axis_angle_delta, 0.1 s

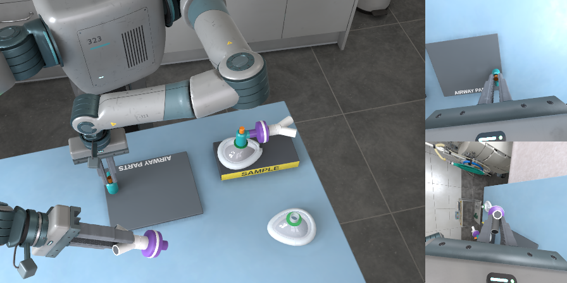R 613 -203 214, 28 77 -58, -20 -54 -82, 21. L 366 -161 70, 1 -1 -100, -24 -97 1, 12. Camera 1058 -241 1145, -50 28 -82, 49 87 0

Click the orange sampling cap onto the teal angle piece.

right position: 0.2 -0.1 -0.1; rotation: 0.52 0.84 -0.15 0.1; gripper: 0.0
left position: 0.0 0.0 -0.9; rotation: 0.50 0.86 -0.11 0.4; gripper: 0.0
